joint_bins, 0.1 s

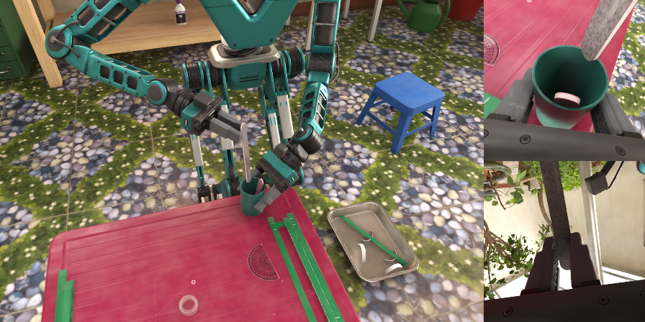R joints -3 58 -33 127 -164 6 -152, 406 -126 748, 69 70 -18, -71 71 0, 18. L joints 9 -1 -30 75 -124 45 -66, 433 -101 546, 30 -81 -50, -94 -35 0, 62. Torso joints 29. Camera 1008 -285 1275, -68 19 -70, 27 96 0

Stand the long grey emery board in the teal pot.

126 124 125 121 126 123 125 24 128 128 128 128 128 128 128 146 128
